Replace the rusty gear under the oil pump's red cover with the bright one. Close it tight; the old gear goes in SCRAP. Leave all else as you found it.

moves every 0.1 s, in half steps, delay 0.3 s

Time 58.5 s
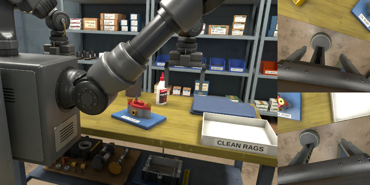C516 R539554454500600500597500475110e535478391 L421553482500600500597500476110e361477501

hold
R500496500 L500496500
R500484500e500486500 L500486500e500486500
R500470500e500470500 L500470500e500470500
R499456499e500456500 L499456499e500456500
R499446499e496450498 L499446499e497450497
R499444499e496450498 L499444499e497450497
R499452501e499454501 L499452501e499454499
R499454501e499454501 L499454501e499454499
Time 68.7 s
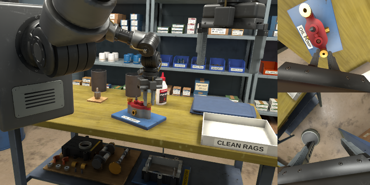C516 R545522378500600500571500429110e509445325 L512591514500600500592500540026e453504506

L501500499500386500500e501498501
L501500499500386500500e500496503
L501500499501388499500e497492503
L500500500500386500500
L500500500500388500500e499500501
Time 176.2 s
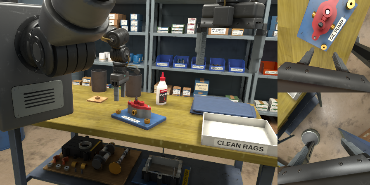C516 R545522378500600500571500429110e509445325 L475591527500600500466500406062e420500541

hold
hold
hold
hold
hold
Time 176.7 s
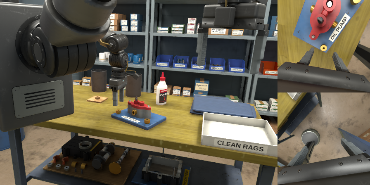C516 R545522378500600500571500429110e509445325 L475595527500600500466500406062e421502541

hold
hold
L500512500500500500475
L500528500
L500546500
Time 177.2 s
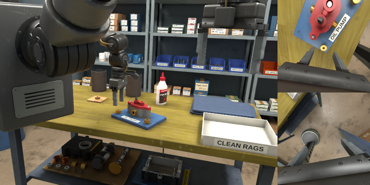C516 R545522378500600500571500429110e509445325 L475595527500600500466500406062e421502541

L499550501
L499542501
L500528500
L500512500
hold
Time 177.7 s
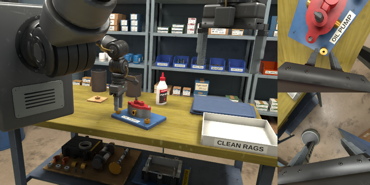C516 R545522378500600500571500429110e509445325 L475603527500600500466500406037e422507541

hold
hold
L500500500
L500500500500500500463
hold
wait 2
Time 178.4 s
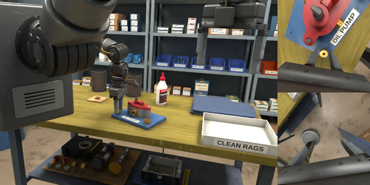C516 R545522378500600500571500429110e509445325 L475606527500600500466500406037e422510541

hold
hold
L500494500
L500482500500498500500
L503466500500484500500
L507454502500458500500
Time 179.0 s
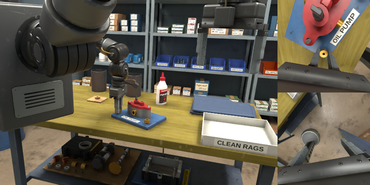C516 R545522378500600500571500429110e509445325 L475606527500600500465500406025e422510541

L513448505500432500500e503462494
L519450509500412500500e509456489
L525452510500400500500e515456484
L529456511500396500500e518474484
L532458514500396500500e516484485
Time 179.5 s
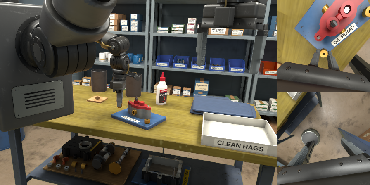C516 R545522378500600500571500429110e509445325 L477595528500600500507500400025e423502540

L535462514500400500500e521498484
L536470513500414500500e524500481
L535482514500440500500
L525498510500464500500
L513512505500478500500
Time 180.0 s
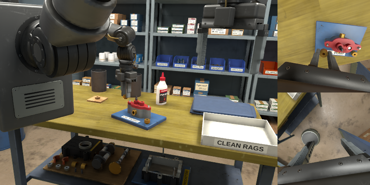C516 R545522378500600500571500429110e509445325 L485585531500600500580500440025e428499536

L504518502501488499500
L499512501
hold
L499498501500500500500
hold
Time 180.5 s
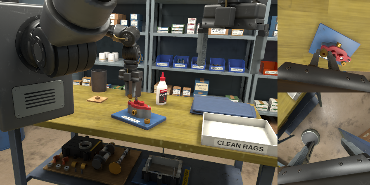C516 R545522378500600500571500429110e509445325 L489587532500600500590500457025e431501534

hold
hold
hold
hold
L499502499500496500500
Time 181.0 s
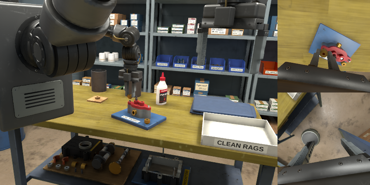C516 R545522378500600500571500429110e509445325 L489587532500600500590500457025e430501534

L499506499
L499510499500496500500
L500512500
L500514500
L500512500500506500500
L500506500500528500500
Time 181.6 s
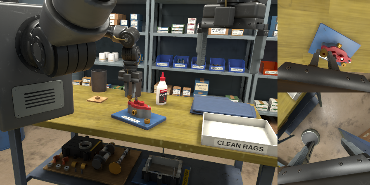C516 R545522378500600500571500429110e509445325 L489588532500600500591500459025e431502534

L500502500499556499500
L500502500500584500500
L500502500500602500500
L500502500500612500500e502472493
L500502500500612500500
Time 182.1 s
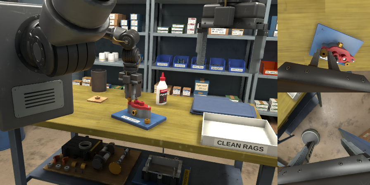C516 R545522378500600500571500429110e509445325 L489590532500600500578500437025e431502533

L500502500500612500500
L500502500500612500500
L500502500500614500500
L499502501500612500500
L499502501500612500500
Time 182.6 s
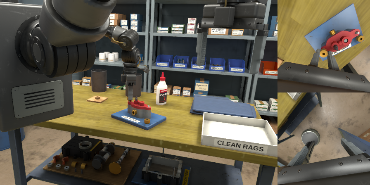C516 R545522377500600500571500429110e509445325 L489590532500600500503500400025e432497532

L499502501500612500500e500492497
L499502501500612500500e503498497
L499502501500612500500e500500500
L500502503500612500500e503506500
L500500503500614500500
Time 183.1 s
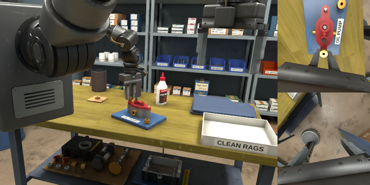C516 R545522377500600500571500429110e509445325 L489590532500600500413500450025e432492530

L500500503500614500500e500500500
L501500501500612500500e501508501
L501500501500612500500
L501500501500612500500e503498497
L501500501500612500500e500502500
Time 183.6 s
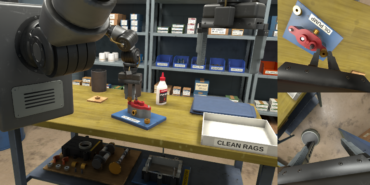C516 R545522377500600500571500429110e509445325 L489590532500600500407500536025e433492530

L501500501500614500500
L501500501500614500500e501500499
L501500501500614500500e499502501
L501500501500614500500e499502501
L501500501501612499500e500500500
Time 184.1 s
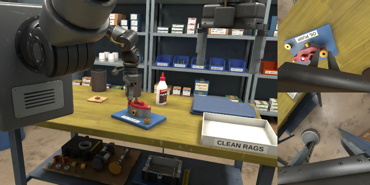C516 R545522378500600500571500429110e509445325 L489590532500600500487500599025e433492530

L501500501501614499500e497500503
L503500500500614500500e500500500
L501500499500612500500e500500500
L501500499500612500500
L501500499499612499500
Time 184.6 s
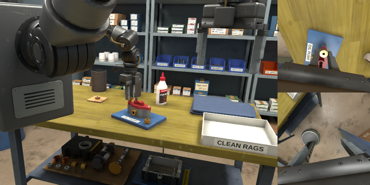C516 R545522378500600500571500429110e509445325 L489590532500600500569500573025e433493530

L501500499499610499500
L501500499500598500500
L501500499500580500500e517458465
L500500500500546500500e516460467
hold
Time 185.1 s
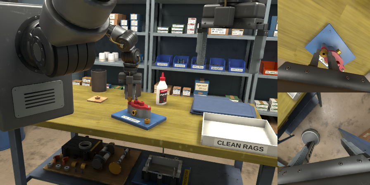C516 R545522378500600500571500429110e509445325 L489590532500600500599500484025e433490528

L500500500500502500500
hold
hold
L500500500500500500510
L500500500500500500505
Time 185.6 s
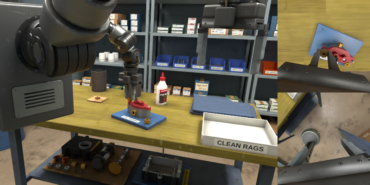C516 R545522377500600500571500429110e509445325 L489590532500600500586500449025e436484523

hold
hold
hold
hold
L499494499500490500500
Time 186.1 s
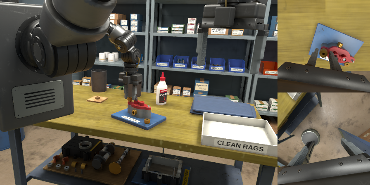C516 R545522378500600500571500429110e509445325 L489590532500600500586500449030e436484523

L499486499500474500500
L500484500500446500500
L500490500500410500500e486520523
L500496500500384500500e483542535
L499498501500376500500
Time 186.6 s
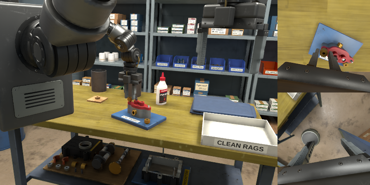C516 R545522378500600500571500429110e509445325 L489589532500600500590500456030e435483523

L499500501500376500500
L500500500500374500500
L500500500500374500500
L500498500500376500500
L499500499501374501500
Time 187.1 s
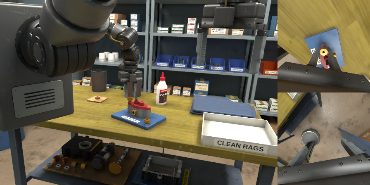C516 R545522378500600500571500429110e509445325 L489588532500600500589500545030e432490530

L500500500501376501500
L500502500500378500500e500512503
L500500500500374500500
L500498500500376500500e501498499
L499500499500374500500e500500500
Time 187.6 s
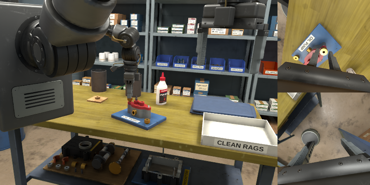C516 R545522378500600500571500429110e509445325 L489588532500600500490500599030e431499533

L499500499500376500500e497492500
L500500500500374500500e500500500
L501498501500374500500e501498499
L500500500500374500500e501498499
L499500499500374500500e500500500
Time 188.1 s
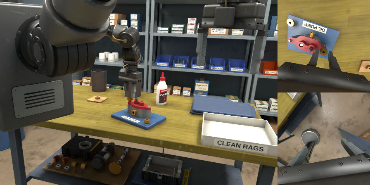C516 R545522378500600500571500429110e509445325 L489588532500600500412500547030e431499533

L499500499500376500500e499500501
L499500501500374500500e500498500
L499500501500374500500
L500500500500374500500e499502501
L500500500500376500500e501498499
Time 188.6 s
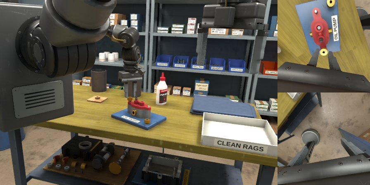C516 R545522378500600500571500429110e509445325 L489588532500600500424500435030e431498533

L500498500500376500500e501498499
L500500500500374500500e500500500
L500502500500376500500
L500502500500376500500e498518504
L500508500499390499500
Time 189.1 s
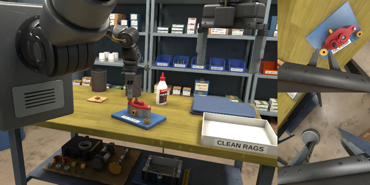C516 R545522378500600500571500429110e509445325 L489588532500600500512500401030e431499533

L499514501500422500500
L499514501500456500500
L499510499500480500500
hold
hold
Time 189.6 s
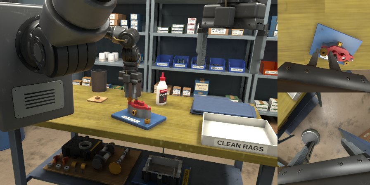C516 R545522378500600500571500429110e509445325 L489589532500600500590500456030e431504534

hold
L499500501500502500470
hold
hold
hold
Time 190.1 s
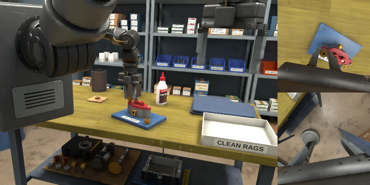C516 R545522378500600500571500429110e509445325 L489590532500600500592500460030e430505534

L500498500500504500500
L500498500500528500500
L500498500500556500500
L500498500500584500500
L500498500500602500500
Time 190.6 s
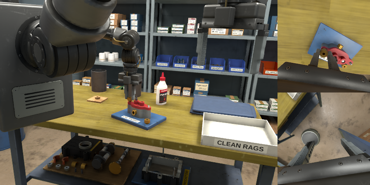C516 R545522378500600500571500429110e509445325 L489590532500600500590500457026e430505534

L500498500500612500500
L500498500500612500500e503470492
L500498500500614500500
L500498500500614500500
L500498500500612500500
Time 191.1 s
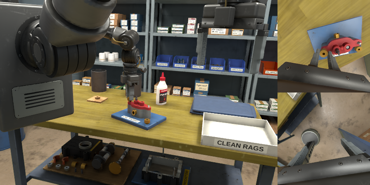C516 R545522378500600500571500429110e509445325 L489590532500600500523500403026e431500533

L500498500500614500500e508468485
L500498500500612500500e506478489
L500498500500612500500e503490494
L500498500500612500500e501498499
L500498500500612500500e501498499
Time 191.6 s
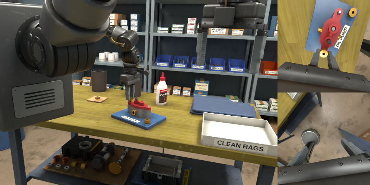C516 R545522378500600500571500429110e509445325 L489590532500600500439500421026e432494531

L500498500500614500500e501500499
L500498500500612500500e500502500
L500498500500612500500
L500498500500614500500e503498497
L500498500500614500500e500500500
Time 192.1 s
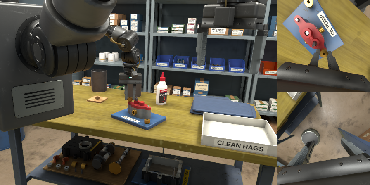C516 R545522378500600500571500429110e509445325 L489591532500600500400500506026e433493530

L500498500500612500500e497502503
L500498500500614500500e499500501
L500498500500614500500e499500501
L500498500500614500500e501498499
L500496500500612500500e499494499
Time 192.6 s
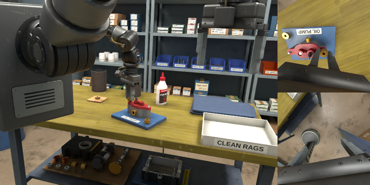C516 R545522378500600500571500429110e509445325 L489591532500600500458500591026e433493530

L500496500500612500500e499500501
L500496500500612500500
L500496500500612500500e499492499
L500496500500614500500e500498500
L500496500500612500500
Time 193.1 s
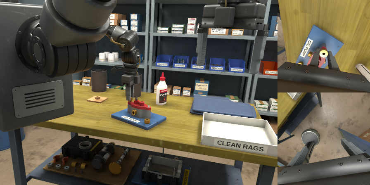C516 R545522378500600500571500429110e509445325 L489591532500600500544500590026e433493530

L500496500500612500500
L500496500500614500500
L500496500500610500500
L500496500500598500500
L500496500500580500500e514466471
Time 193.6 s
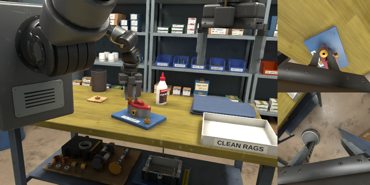C516 R545522378500600500571500429110e509445325 L489591532500600500599500514026e433491529

L500496500500548500500
hold
Le503492494
hold
hold
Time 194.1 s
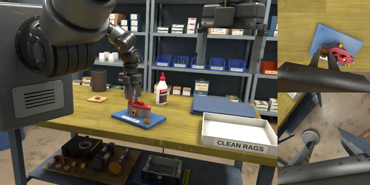C516 R545522378500600500571500429110e509445325 L489591532500600500586500449026e436484524

hold
L500496500500500500510
L500496500500500500504
hold
hold
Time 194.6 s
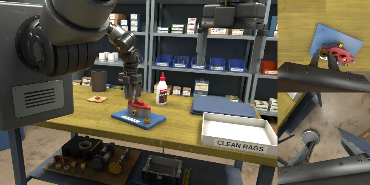C516 R545522378500600500571500429110e509445325 L489591532500600500586500449026e436484523

L497498500500490500500
L497490500500474500500
L500486500500446500500
L501490499500410500500e488522522
L500496500500386500500e483544535
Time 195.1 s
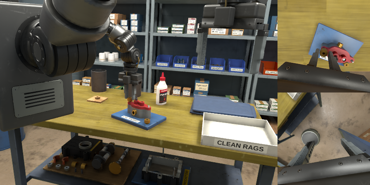C516 R545522378500600500571500429110e509445325 L489589532500600500590500456030e435483524

L499498501500378500500
L499500501500374500500
L500500500500376500500
L500500500500376500500
L500500500500374500500
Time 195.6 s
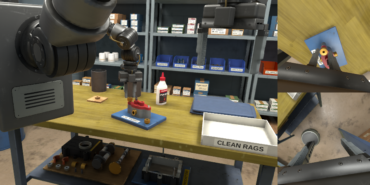C516 R545522378500600500571500429110e509445325 L489588532500600500589500546030e432491530

L499500499500374500500
L499500501500376500500
L500500500500376500500e500512503
L500502500500376500500e500502500
L501498499500374500500e503498497
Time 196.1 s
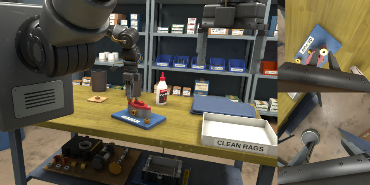C516 R545522378500600500571500429110e509445325 L489588532500600500511500599030e431497532

L499498499500374500500e500498500
L499498499500376500500e500498500
L499500501500374500500e500500500
L500500500500374500500e500500500
L500500500500374500500e501498499
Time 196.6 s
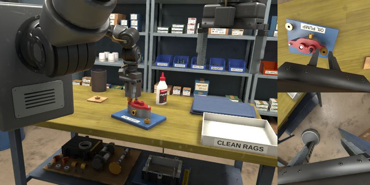C516 R545522378500600500571500429110e509445325 L489588532500600500412500547030e431498533

L500500500500374500500e500500500
L500500500500374500500e500500500
L500500500500376500500e500500500
L500500500500374500500e499502501
L500500500500374500500e500502500
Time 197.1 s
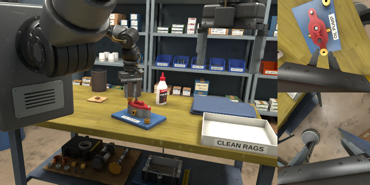C516 R545522378500600500571500429110e509445325 L489588532500600500417500444030e431499533

L499500501499374501500e503498497
L500498500499374501500
L499500499500376500500e499500501
L499502499500374500500
L499502501500376500500
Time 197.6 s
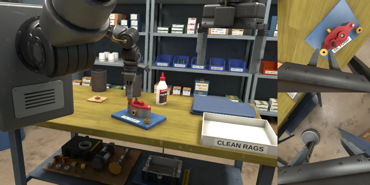C516 R545522378500600500571500429110e509445325 L489588532500600500512500401030e431499533

L499506501500390500500e498522504
L499514501500424500500
L500516500500454500500
hold
hold
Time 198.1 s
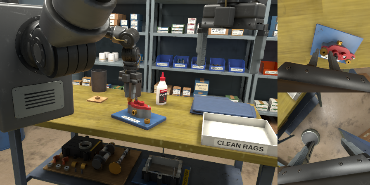C516 R545522378500600500571500429110e509446325 L489589532500600500588500452030e431503534

hold
L500500500500500500470
hold
hold
hold
L500500500500506500500
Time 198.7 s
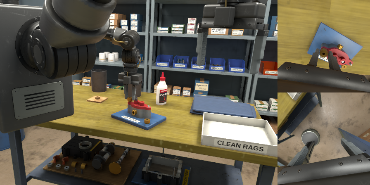C516 R545522378500600500571500429110e509446325 L489591532500600500592500460029e431504534

L500500500500530500500
L500500500500558500500
L500500500500584500500
L500500500500600500500
L500500500500610500500
